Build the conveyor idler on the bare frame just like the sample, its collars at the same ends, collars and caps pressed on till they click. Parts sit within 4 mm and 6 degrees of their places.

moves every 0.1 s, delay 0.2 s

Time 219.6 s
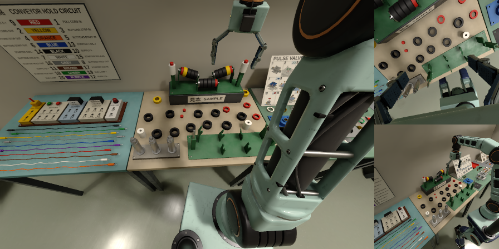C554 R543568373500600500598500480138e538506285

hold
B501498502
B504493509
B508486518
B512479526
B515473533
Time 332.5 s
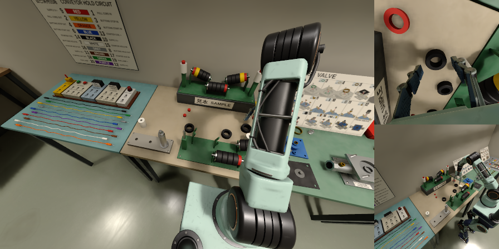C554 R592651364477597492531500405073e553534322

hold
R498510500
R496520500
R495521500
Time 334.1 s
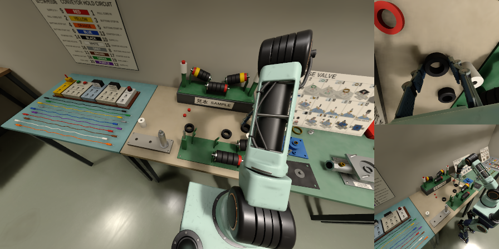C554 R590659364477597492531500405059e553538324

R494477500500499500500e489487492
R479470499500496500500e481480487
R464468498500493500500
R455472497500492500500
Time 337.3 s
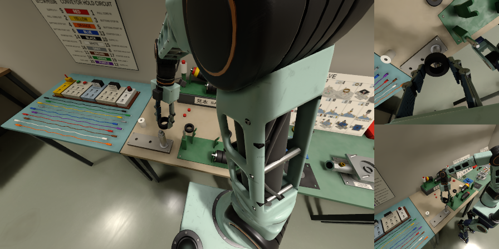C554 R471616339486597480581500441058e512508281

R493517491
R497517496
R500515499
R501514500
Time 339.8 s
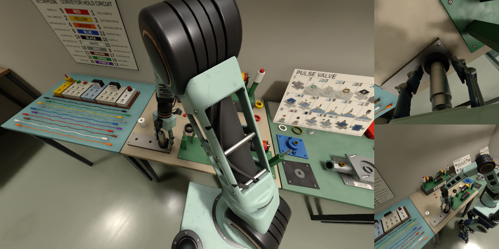C554 R467651334486597480581500441074e500519292

R520488531502492499500
R529492535502488499500
R537497535503486498500e505507515
R541501534503486498500
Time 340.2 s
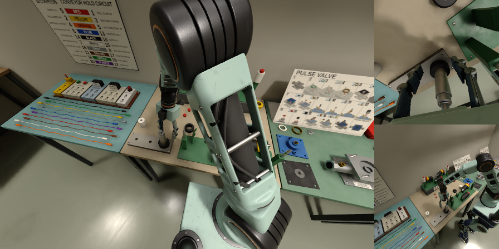C554 R474645344488598481586500449074e503518294

R542506530503486498500
R543510529504486499500
R538512523504488499500
R529513516503492499500
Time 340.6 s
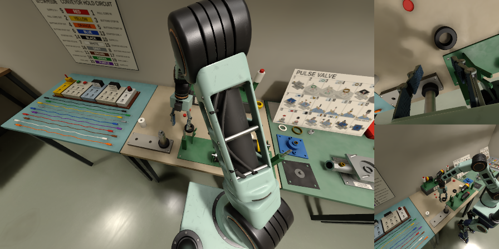C554 R491646358495598484595500469074e506521301

R516510509501496499500
R506505504
hold
R500500499
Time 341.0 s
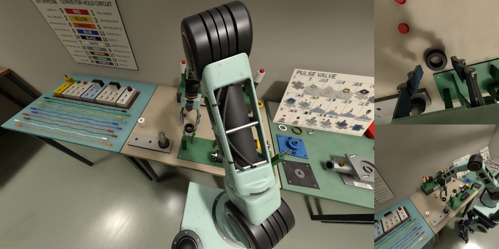C554 R502651365497599486598500479074e510524307

hold
R499506499
R498515498
R498521497
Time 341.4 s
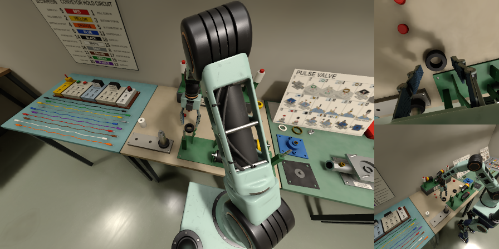C554 R502651365497599486598500479074e510524308

R499519497
R500512497
hold
hold
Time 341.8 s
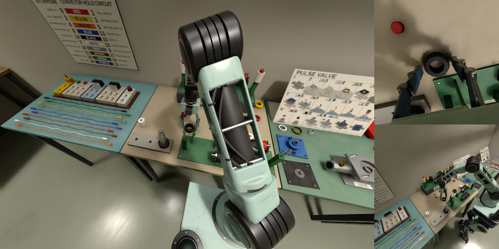C554 R501659363497599486598500479074e508528310

R500500500500499500460
R500500500500499500460
R500500500500500500460
R500500500500500500460
R500500500500500500490
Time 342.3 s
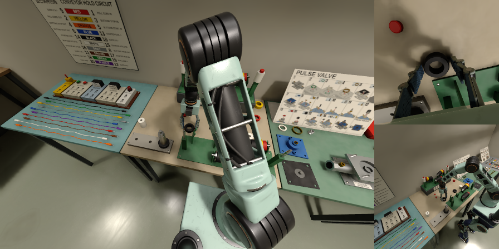C554 R501659363497599486598500480066e508528311

R500500500500500500490
R499498500500500500490
R497487500
R494474500
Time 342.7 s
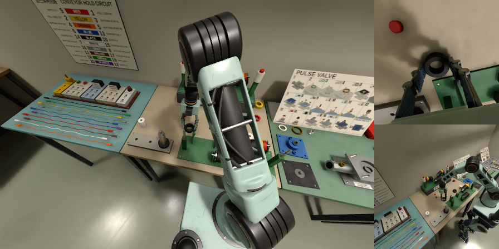C554 R501659363497599486598500480057e508528311

R484463497
R474457493
R469456489500500500500
R468458488e494485474
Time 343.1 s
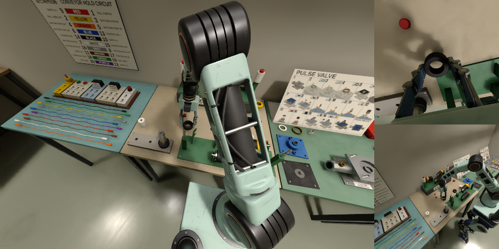C554 R498649363497599486598500480057e509523305

R467460486
R465461482
R466463477
R468468473
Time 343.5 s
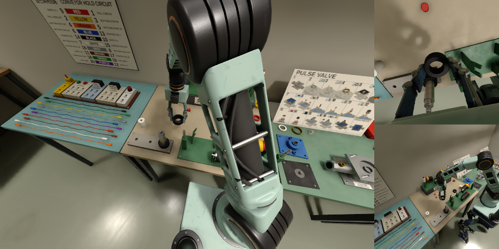C554 R484630357497599487598500480057e507516294

R477480473
R485489476
R493495486
hold
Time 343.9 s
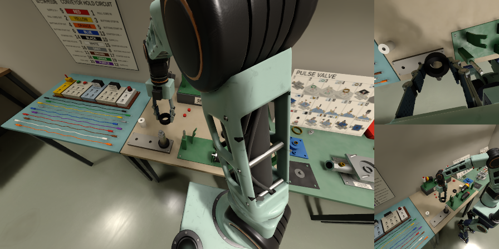C554 R471617346497599487598500480057e508511284

hold
hold
hold
R498502490
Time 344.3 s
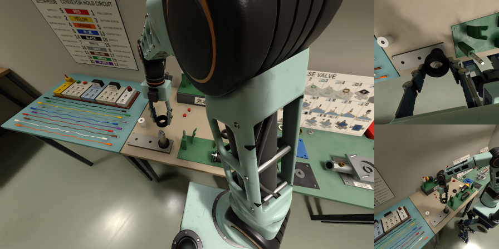C554 R469616342497599486598500480057e509510281

R495505480
R494510477
R495516481
R497518490
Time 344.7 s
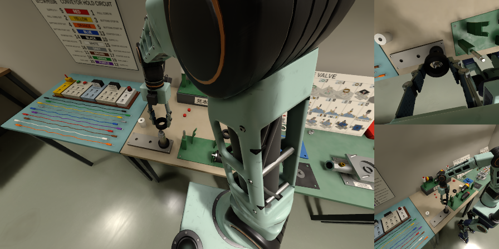C554 R468617338497599486598500480057e510509279

R499517497
R500516499
R500515500
R500518500
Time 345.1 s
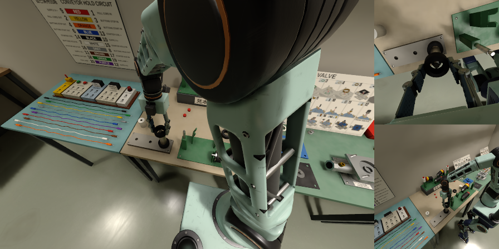C554 R467624333497599486598500480057e508509279

R500525500
R500533500
R500537500
R500531500
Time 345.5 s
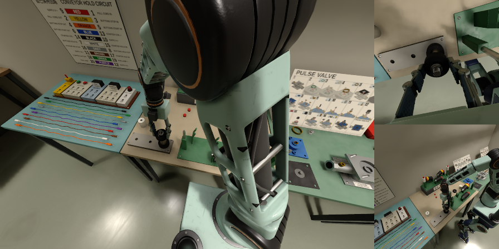C554 R467633333497599486598500480057e505511282

R500519500
R500507500
R500502500
hold
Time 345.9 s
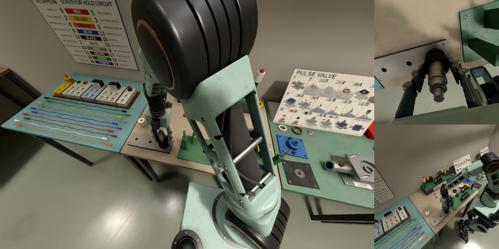C554 R467646333497599486598500480057e501516287

hold
R500501500500500500517
hold
hold
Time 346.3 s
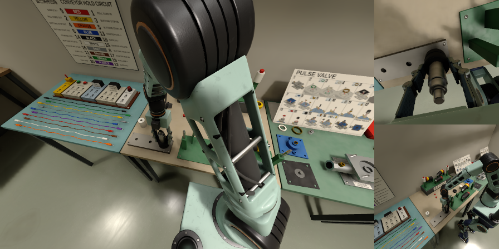C554 R467646333497599486598500480057e500516288

hold
hold
hold
R500496501
R500489502
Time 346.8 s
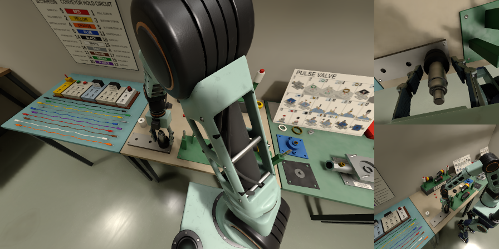C554 R467646333497599486598500480074e500516288

R504485511
R511487523e502501504
R520489534
R528490538
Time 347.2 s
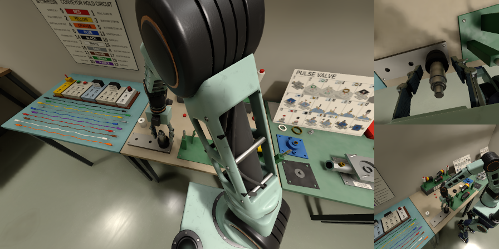C554 R468642336497599486598500480074e502515287

R537491537500501500500
R541493533500503500500
R543494529499506500500
R545496525499509500500
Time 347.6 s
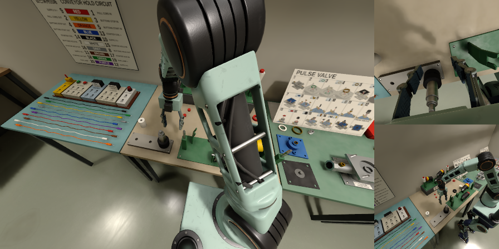C554 R481637352497599486598500479074e505517293

R548498523499511500500
R548500519499510501500
R551501517499510501500
R551502515498511500500
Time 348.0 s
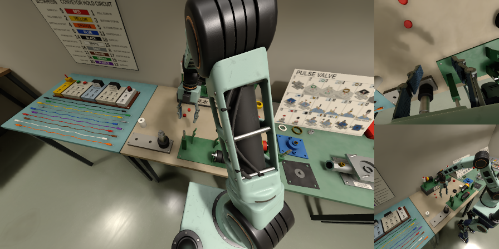C554 R501636363494599484594500465074e512518300

R551503512498511500500
R552505509499510500500e516507514
R552505506499510501500
R552507502499511501500
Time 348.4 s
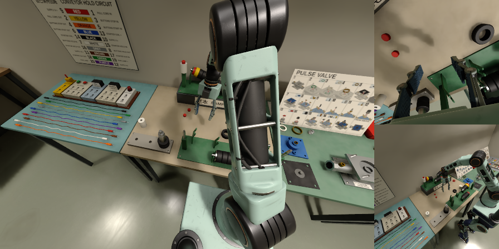C554 R524637370490598483587500451074e520521307

R551510497499511500500
R550513490499511500500
R543516482499510501500
R534520471499510501500
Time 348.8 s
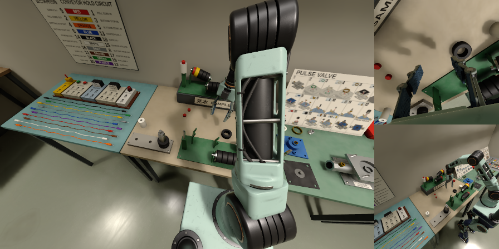C554 R547641370486598483578500437074e529524313

R521520466499509501500
R507515470499506500500
R499509480
hold
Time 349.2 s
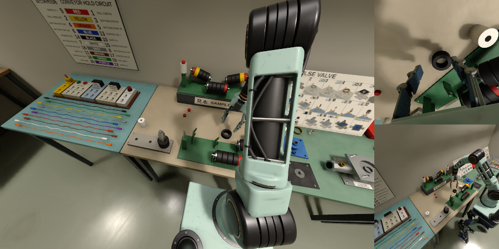C554 R560649358482597484568501427074e537523313

hold
R500500500
hold
R499506499
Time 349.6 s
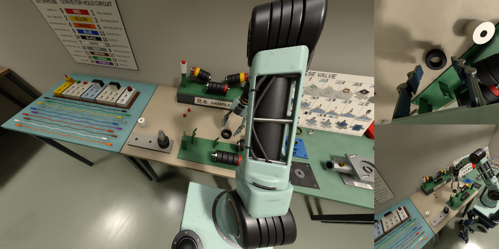C554 R559650354482597484567500426074e537522312

R498516499e498508509
R497521498e498510511
R496518498e499508508
R497512498
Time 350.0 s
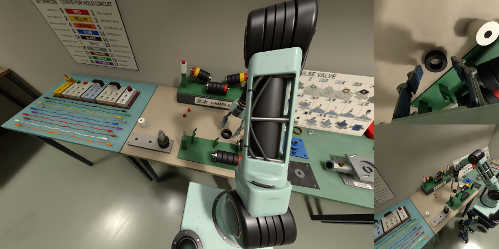C554 R559655354482597483567500426074e536524314

hold
R500501500
R500500500500500500460
R500500500500500500460
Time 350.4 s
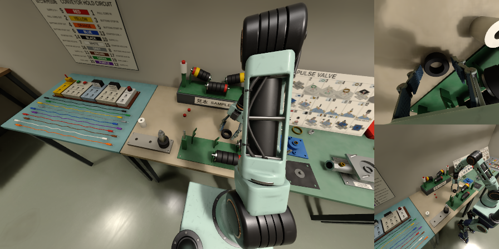C554 R558659353482597483568500426074e536526316

R500500500500500500460
R500500500500500500460
R500500500500500500490
R500500500500500500490
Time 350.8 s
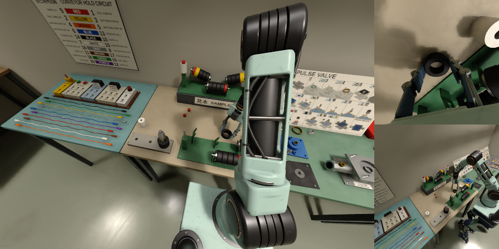C554 R558659353482597483568500426059e536526316

R500498500500500500490
R500487501
R499474502
R489463503500499500500
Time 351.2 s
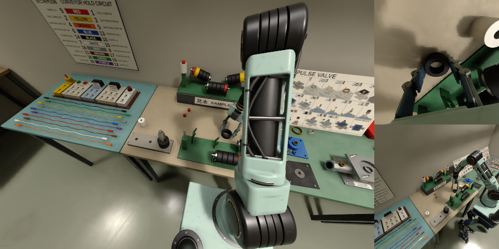C554 R558658353482597483568500426058e536526316

R477459503500497500500
R467460502500496500500
R461467501
R456472501499497501500
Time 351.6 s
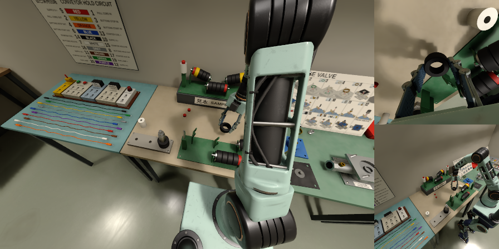C554 R551642355483597484569500428058e533519307

R453476500499496501500
R451478499500497500500
R451481498500497500500
R450483497500497501500
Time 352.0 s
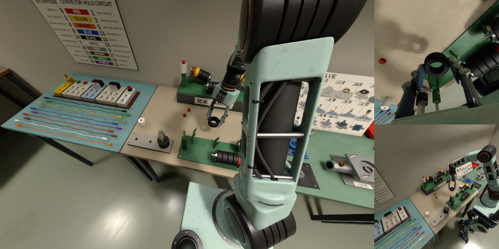C554 R531630354484597482573500432058e527512297

R450485497500497501500e485497488
R450486496500497501500
R448487494500497501500
R449489493500497500500
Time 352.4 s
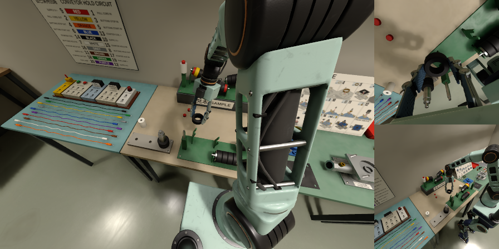C554 R509623353484597482576500435058e521510290

R449489491500496500500
R450491487500496501500
R454492484500497501500
R465494482
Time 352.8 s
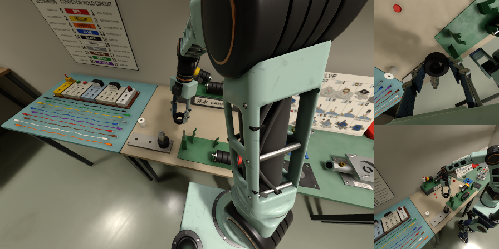C554 R486618349486597481580500439058e516509286

R478497482500499500500
R491499489
hold
R500500500499500501500
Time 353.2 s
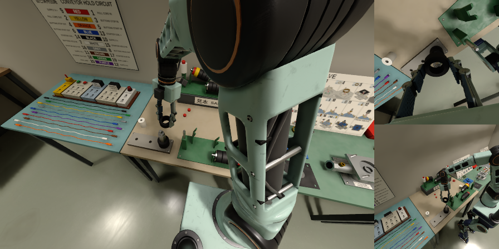C554 R473616341486597481581500441058e513508282

hold
hold
R495501493
R489503486
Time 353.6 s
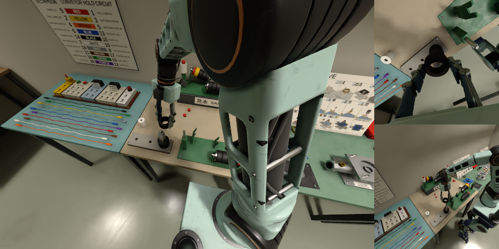C554 R473616341486597480581500441058e513508282

R486509483
R488514485
R493517491
R497517496
